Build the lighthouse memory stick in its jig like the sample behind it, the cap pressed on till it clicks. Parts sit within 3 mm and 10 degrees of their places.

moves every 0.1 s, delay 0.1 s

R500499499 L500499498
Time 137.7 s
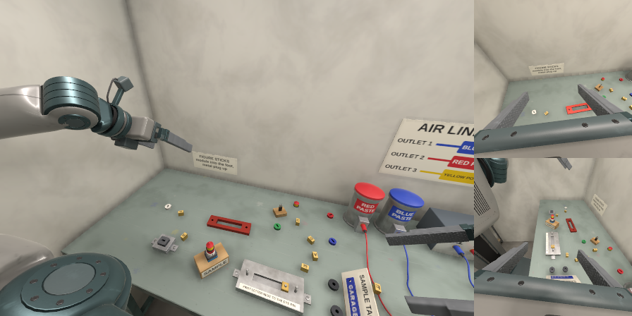C530 R577588300424557531544509589128e644607219 L449562378528565571595493469128e356529289 E538530

E490505
E465517
E432532
E407545
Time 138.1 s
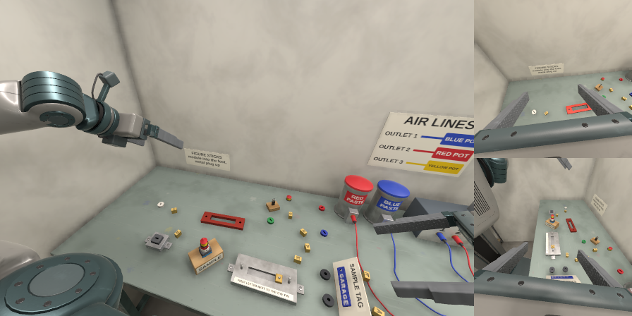C532 R571587306422557526537509592128e645606231 L438562373523565573597493476128e352528278 E534532

E400548
E416541
E447526
hold
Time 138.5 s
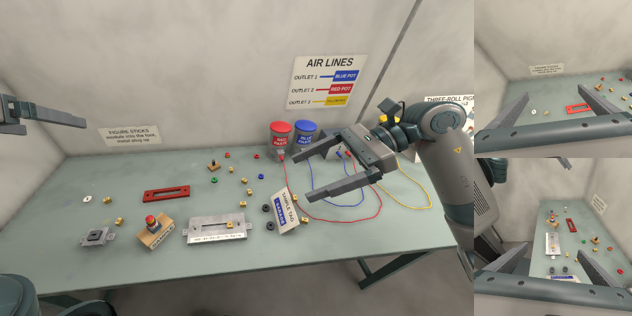C543 R536583329418557494499509600128e633602287 L388558340493565576599493515128e344524220 E511542

hold
hold
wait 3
B500500501
B501497507
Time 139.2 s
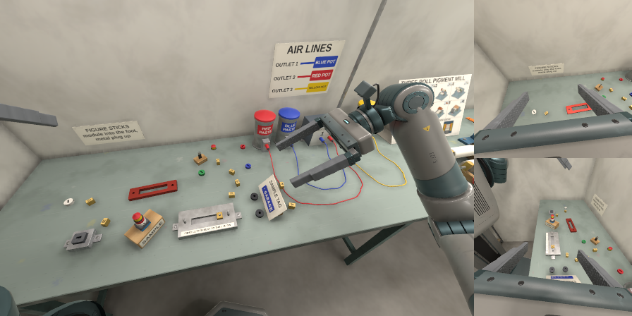C545 R531583331419557490494509599128e630602294 L382557334489565575598493520128e345523211 E508544

B503493518
B506488532
B508484543
R502500499 B510480553
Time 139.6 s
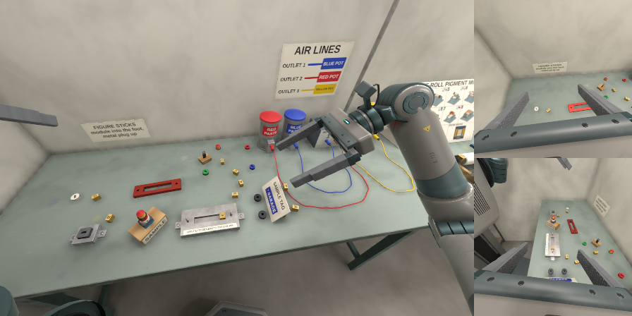C545 R531583331419557490494509599128e630602294 L382557334489565575598493520128e345523212 E508544

B511476562
B513474569
B514473574
B515472577
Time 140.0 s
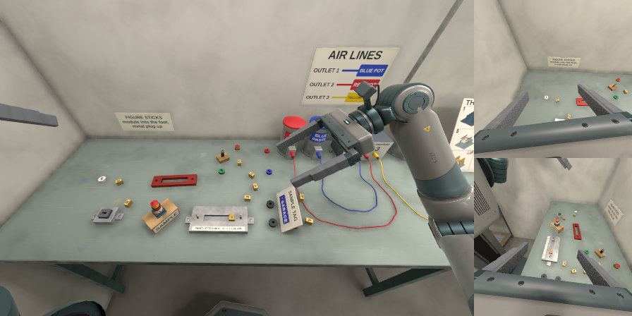C545 R531583331419557490494509599128e630602294 L382557334489565575598493520128e345523212 E508544

B515471577
B514472576
B514473572
B513475567
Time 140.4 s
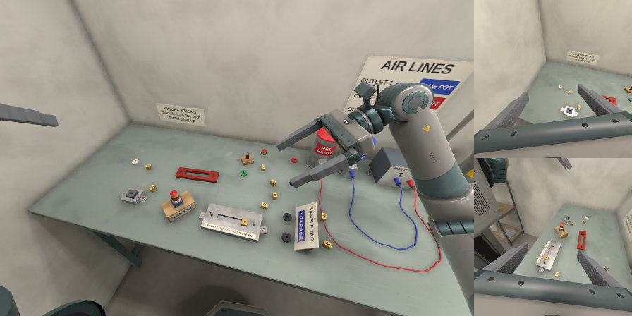C545 R531583331419557489494509599128e630602294 L382557334489565575598493520128e345523211 E508544

L500499499 B511478559
B509482550
B507486539
B504490527
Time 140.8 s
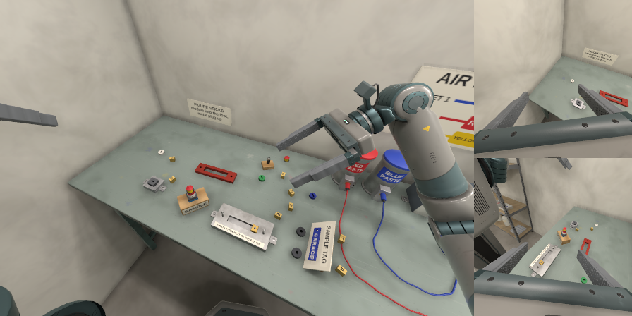C545 R531583331419557489494509599128e629602294 L382557334489565575598493520128e344523211 E508544

B502495515
hold
hold
hold
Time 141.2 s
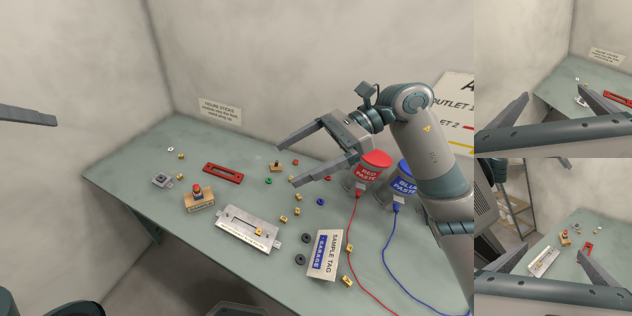C545 R531583331419557490494509599128e630602294 L382557334489565575598493520128e344523211 E508544

hold
hold
R504508509501500498460 L500501512501504500460
R506516521501500495460 L500505527501509501460
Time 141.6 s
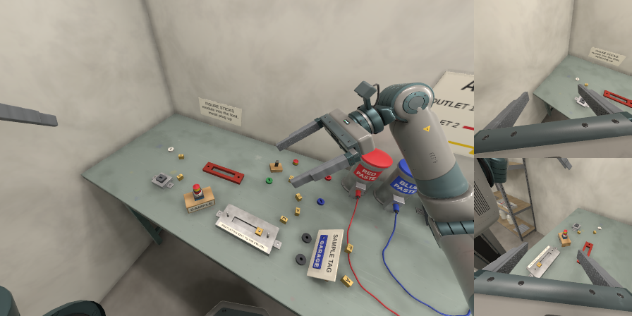C545 R531583331419557490494509599128e630602294 L382557334489565575598493520128e345523211 E508544

R508527536502500492460 L511513541501515501460
R510533546503500489460 L526521547502518501478
R512537552503500488460 L542527545502520501500
R513537554504500487475 L553529538503521501500e485528558
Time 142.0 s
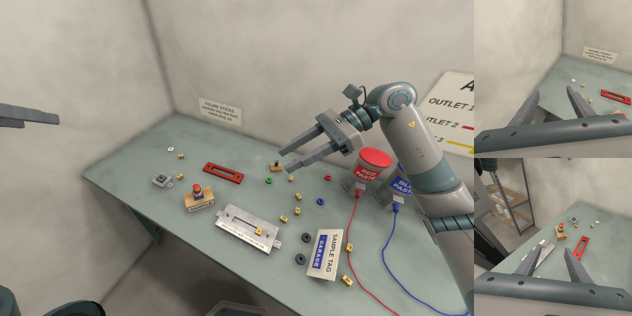C545 R533590340423563490494508600047e628601297 L384561345499564577600494507066e341527221 E508544

R514537554504500487500 L560529530503521501500e488531559
R514538554504500487500 L564529525503521500500e491534559
R514539554504501487500 L565529522503521500500
R514540554504501487500 L566530520503521500500
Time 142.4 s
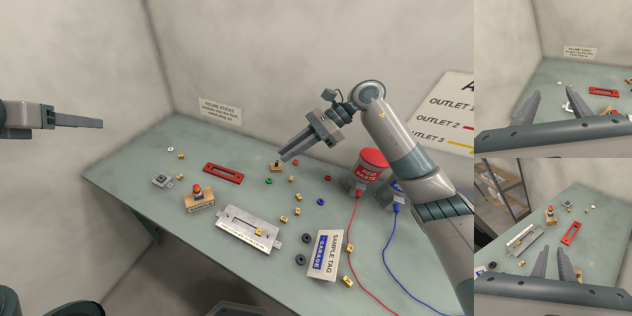C545 R537603358433573492494505600022e622598303 L402571357516562577598495483066e337536240 E508544

R514541553504501487500 L567530518503521500500
R513542550504501487500 L568530516503521500500
R512542542504501488500 L568530514503520500500
R510540533504500489500 L568530513502520499500
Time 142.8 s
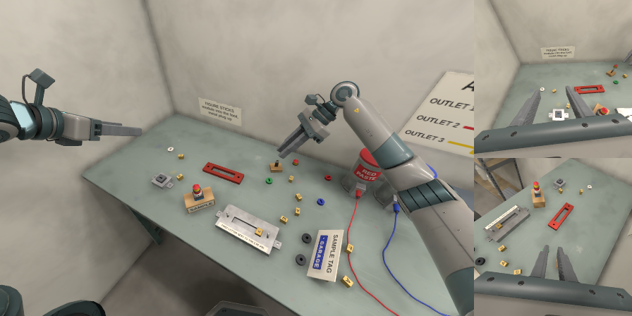C545 R541616375443582495495503600022e616594310 L423581363534560572592496461066e337548259 E508544

R507534520503500492500 L568530511502520499500
R504527510502500494500 L568529510502520499500
R502517503 L569529509503520499500
L568529509503520499500
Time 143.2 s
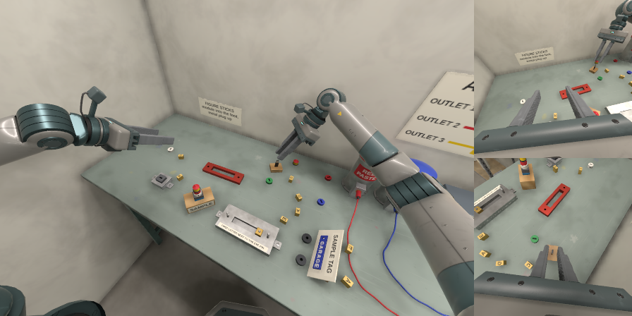C545 R543628384452588497495501600022e611594312 L445591368550558564581496441066e342563278 E508544

L569530509502519499500
R501500499 L568530509502519499500
L568530508502519499500
L566528507502519499500
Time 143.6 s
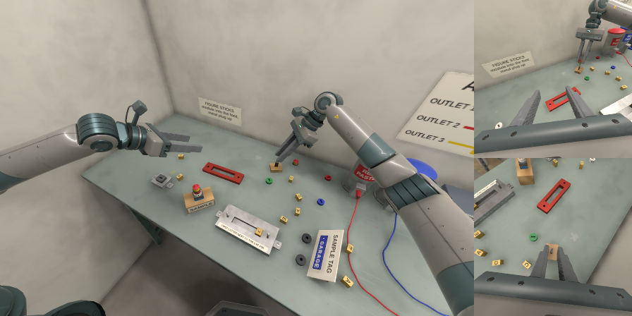C545 R543631384453588498495500600022e611595312 L467601371563556553566497425066e352578294 E508544

L557524506502516499500
L547520504502513499500e531518530
L539517503501510499500e523502527
L536515503501510499500e517480529
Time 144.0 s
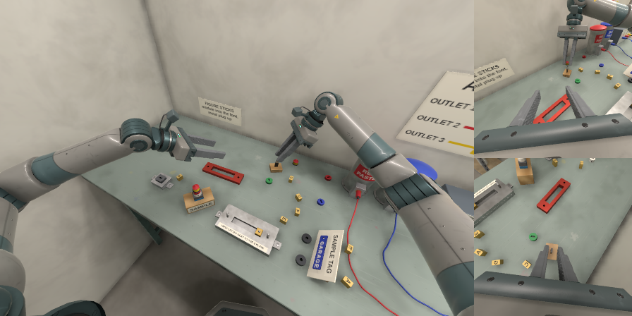C545 R543631384453588498495500600022e611595312 L486610374573555541550498413066e363588306 E508544

L534514503501509499500e516460533
L533514503501509499500e517446536
L532515503501509499500e521441537
L530515503501509500500e527436538
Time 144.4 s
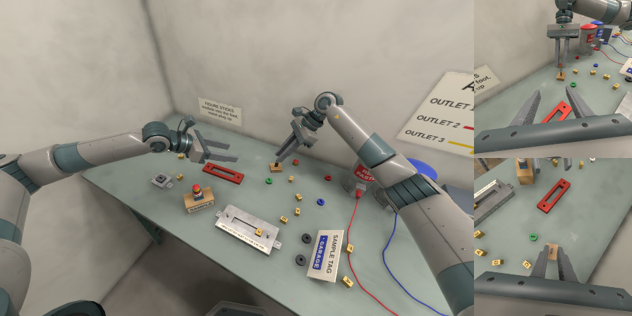C545 R543631384453588498495500600022e611595312 L498615375578553533540498408066e369578316 E508544

L528515503500508500500e535435538
L527514503500508500500e543432537
L526514502500507500500e553427537
L525514503501507501500e565427536
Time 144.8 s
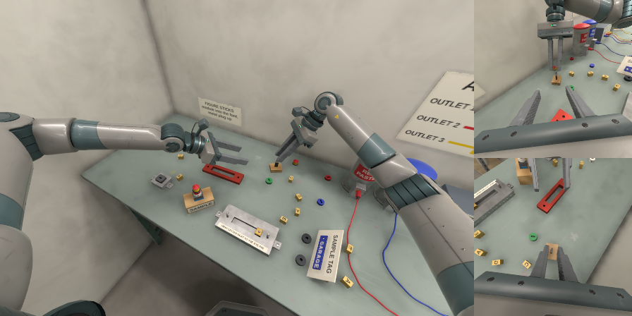C545 R543631384453588498495500600022e611595312 L508620376582552526531498405066e378558328 E508544

L527515505501507501500
L537520508501510500500e587454534
L546526510501513500500e590478532
L547529512501515500500e584498527
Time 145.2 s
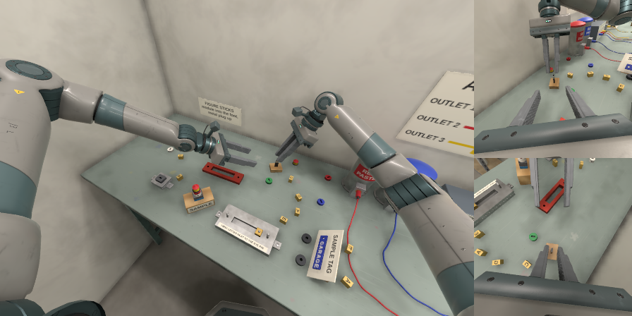C545 R543630384453588498495500600022e611595312 L517625379584551519523499403066e399538339 E508544

L541529512501514500500e567515520
L531526507501510500500e546525514
L521520502500506499500e525526508
L511512499e512518504
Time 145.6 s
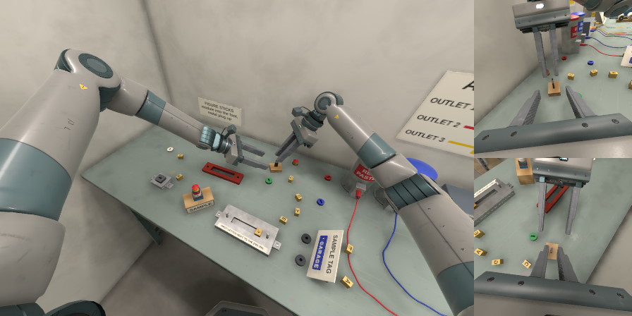C545 R543631384453588498495500600022e610595312 L531634383586550506507500400066e422539347 E508544

L504505499500501500500e506510502
Le503505501
hold
hold
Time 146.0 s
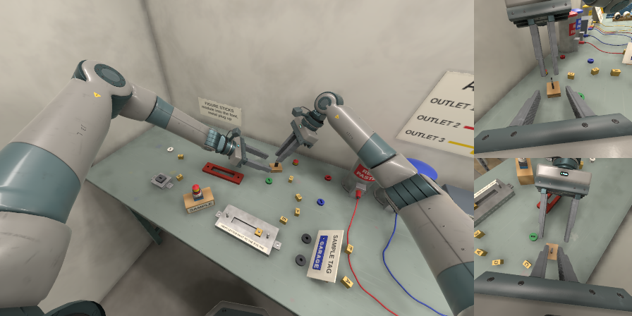C545 R543631384453588498495500600022e611595312 L534638383586550504504500400066e424544348 E508544

hold
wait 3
R499498498 L499499498
hold
R499498498 L499498498
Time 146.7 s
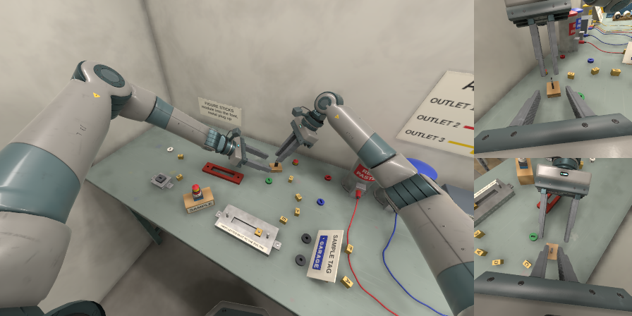C545 R543630384453588498495500600022e610595312 L534638383586550504504500400066e424544348 E508544

hold
hold
hold
R499509498 L508508499
R498519497 L516515499e513524504
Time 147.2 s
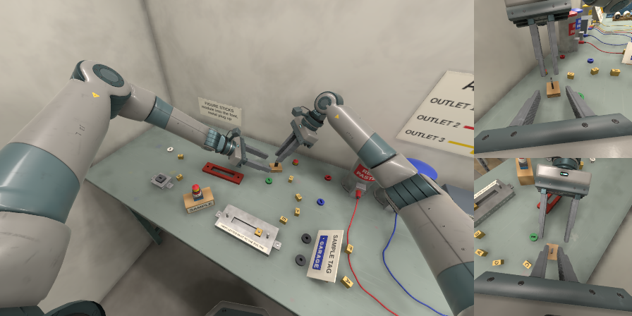C545 R543630384453588498495500600022e610595312 L534637383586550504504500400066e424544348 E508544

R498524497 L522518499e514530504
R498521498 L521515500
R499515499 L516509499
R499510498 L509505499e505514501
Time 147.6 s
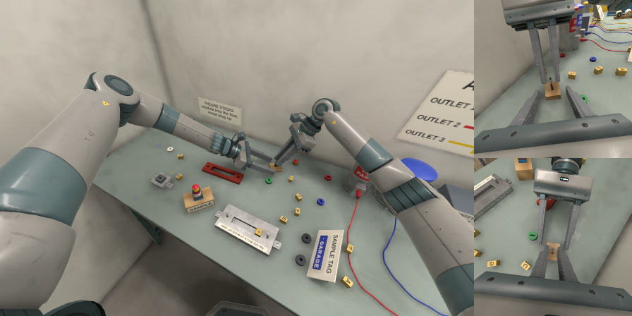C545 R542636383453588498495500600022e610598310 L540642383586550503504500400066e427550348 E508544

L505501499e502509501
Le502506500
hold
R500499499500500500478 L499500499500499500460
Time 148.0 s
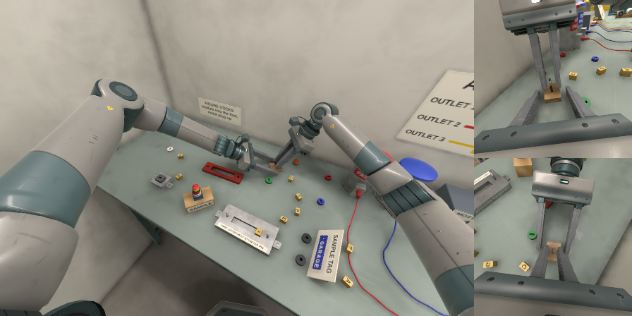C545 R542639383453588498495500600022e610599310 L542644383586550504504500400066e427554349 E508544

L499500499500499500460
L499499499500500500460
L500499499500500500490
L500499499500500500490
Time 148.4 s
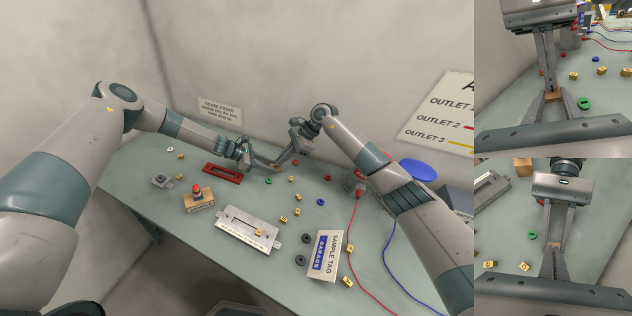C545 R542640383453588498495500600004e610599310 L542644383586550504505500400039e427554349 E508544

R500496499 L500499499500500500490
R499493499 L500500499
R499488499
R499482499 L499501499
R499476499e498492505
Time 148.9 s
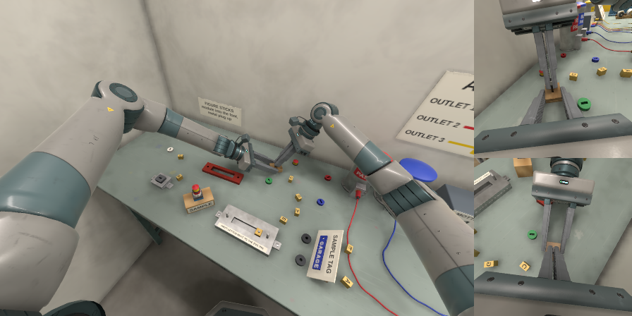C545 R542639383453588498495500600004e610599310 L542644383586550504505500400039e427554349 E508544

R500474499e498492505
R500482498
R500489499
hold
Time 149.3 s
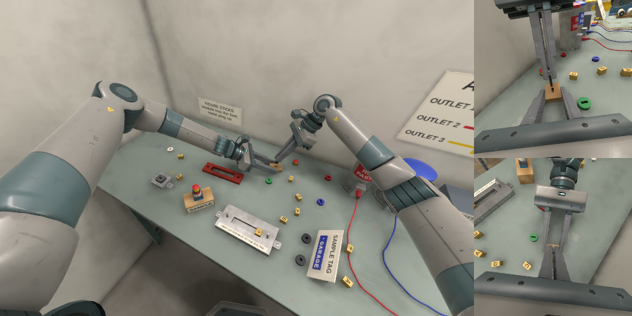C545 R542631383453588498495500600004e610596311 L542644383586550504505500400039e427554349 E508544

hold
hold
L500500499500500500527
hold
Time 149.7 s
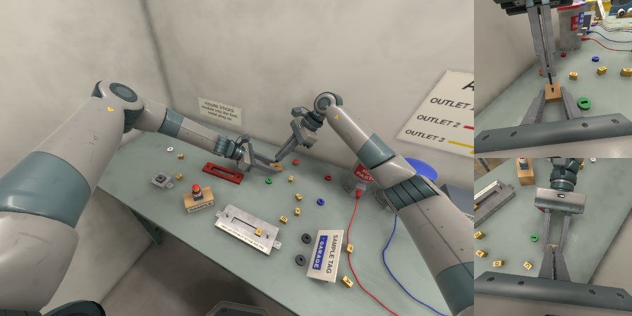C545 R542630383453588498495500600004e610595312 L542644383586550504505500400039e427554349 E508544

hold
hold
L498498499500500500480
L489489499500499501500
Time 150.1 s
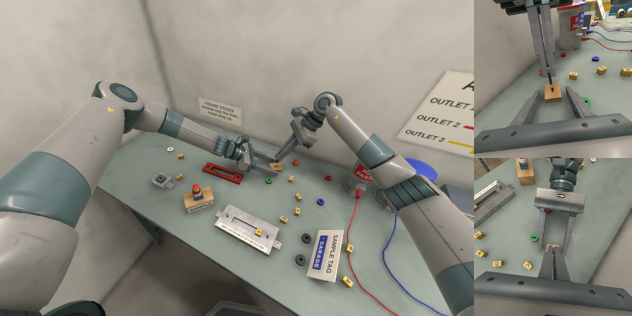C545 R542630383453588498495500600004e610595312 L542644383586550504505500400065e427554349 E508544

R498498498 L476479499500497502500
R489490497500501501500 L460468503500494505500
R477483495499503501500 L447464508499490508500
R459479493498506501500 L438464513499487510500e471440486
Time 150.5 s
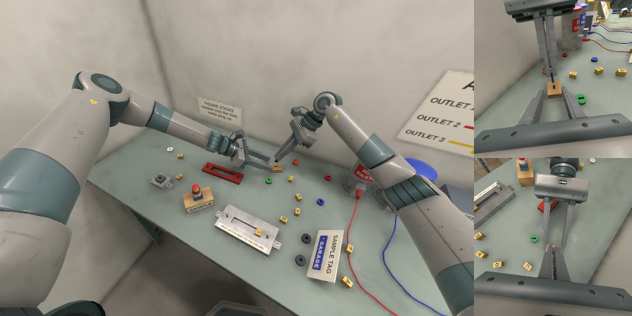C545 R541629383452588498496500600004e610595311 L534638384584553508509500400046e421549347 E508544

R446481491496507502500 L435467515498486511500e476437483
R444487491496507502500 L440474515498487510500e485444484
R448491491496507502500 L447479514498489509500e489454485
R454493492497506502500 L453483512498490508500e488466486
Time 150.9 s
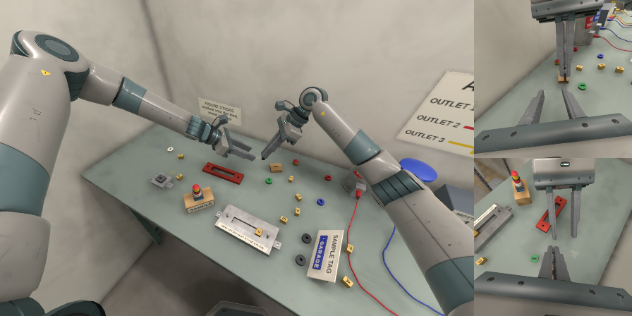C545 R525624381451587498503504600004e604595315 L514628389576562519524500403046e411530342 E508544

R459494493498506502500 L458484511498492507500e485476487
R462495493498505502500 L463486509498493506500e483484488
R465496494498505502500 L465487509498493506500e483488489
R467497494498504502500 L466489509498493506500e484491490
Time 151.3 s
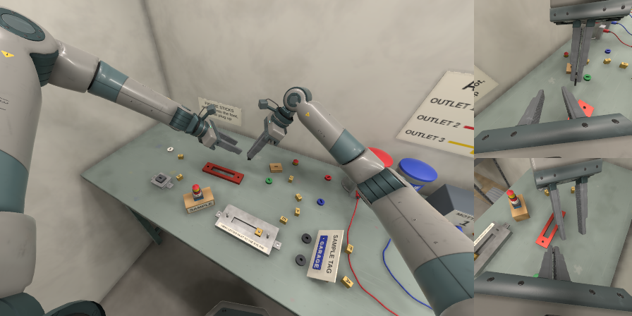C545 R511622379449586499509507599004e596596318 L501623393569568524533500406046e405520337 E508544

R466497494498504502500 L466488509498492506500e482492489
R463498493498505502500 L463488510497492506500e481493488
R460498493498505502500 L459487511497491506500e480493487
R456498492498506502500 L454487513497490507500e478494486
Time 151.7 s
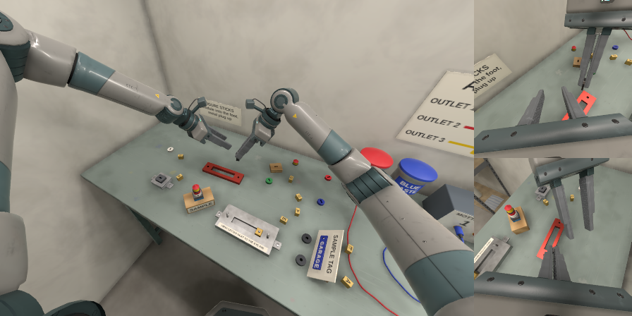C545 R500622377448585499514510598004e589597320 L489620396562573528541500409046e398517333 E508544

R447497491497507503500 L446484515496489508500e476494484
R439498490497508503500 L437483517495487510500e474494482
R433499489497509504500 L430482519494486510500e472498481
R430500489497509504500 L427483519494485511500e471504482
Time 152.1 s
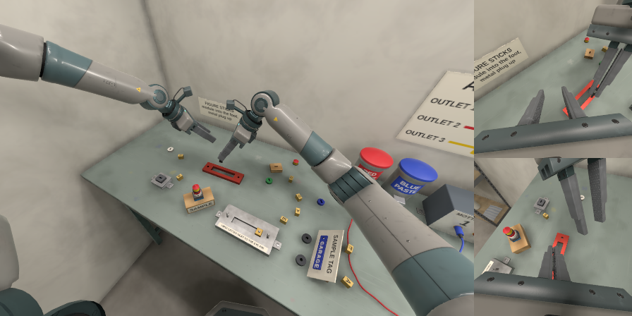C545 R482622374445584500522514597004e579599322 L471615401552580531552500414046e390514327 E508544

R430501489496509504500 L426485519493485510500e471512485
R430501489496509504500 L426486519493484510500e472517487
R430502489497509504500 L425489519492484510500e474525491
R430504489497510504500 L426493518492485509500e478529495
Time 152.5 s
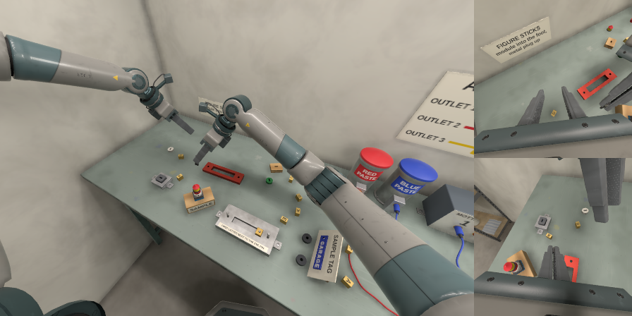C545 R460622371442582502531520593004e563600323 L447610408538587532565500424046e380516321 E508544

R430506489497510505500 L431500516492486508500e483532499
R432509489497509505500 L441507514493488507500e489531502
R439513490498508504500 L459515509495490506500e494529505
R449516492498507503500 L477518504497493504500e498525507
